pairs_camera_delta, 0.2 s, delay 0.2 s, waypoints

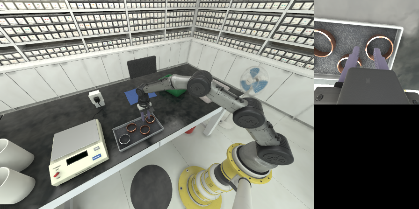R -77 95 723, 0 72 69, 86 -35 36, 30. Camera 1410, 0 -72 -69

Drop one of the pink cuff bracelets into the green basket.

position x=+0 y=+15 z=+15 rotation rx=+0.0 ry=+0.0 rz=+0.1 grip=-30
